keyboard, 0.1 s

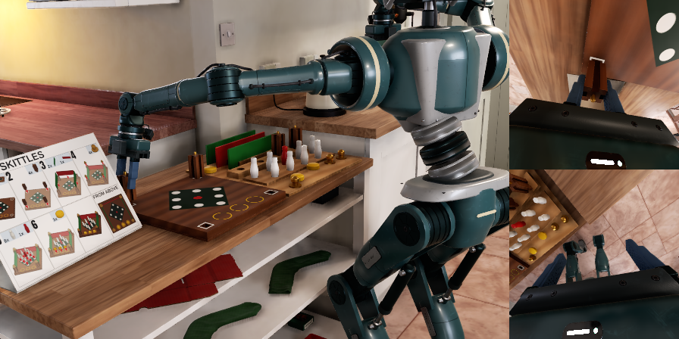R 403 246 1892, 0 100 0, 89 0 46, 110. L -360 478 1453, -15 97 -21, 80 0 -59, 32. Base. Camera 1295, -1 30 95, 100 4 0

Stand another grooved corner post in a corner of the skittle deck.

L> x11
